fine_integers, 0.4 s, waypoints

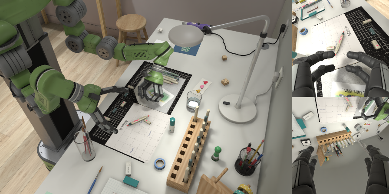R 548 -218 310, 58 41 -70, -14 90 41, 126, tips 18 -74 147, 18 74 147, -18 74 147, -18 -74 147. L 532 55 67, -6 -70 -71, -92 32 -24, 25, tips 18 21 131, 18 -20 130, -18 -21 130, -18 21 131. Base. Camera 887 -674 973, -30 61 -73, 91 41 -4
54813,-21785,30966,-8,24338,5835,12610,1842,-7396,14662,1842,7381,14667,-1842,7379,14668,-1842,-7381,14667,53190,5539,6740,13707,-21392,8307,2528,1842,2100,13058,1842,-2028,13016,-1842,-2061,13049,-1842,2071,13066,0,0,0

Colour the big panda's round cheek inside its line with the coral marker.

54852,-21802,30945,-5,24333,5851,12610,1842,-7381,14669,1842,7362,14675,-1842,7362,14675,-1842,-7362,14675,52410,377,4436,14234,-26216,3094,2556,1842,2053,13060,1842,-2079,13010,-1842,-2111,13043,-1842,2119,13062,3,-3,-1
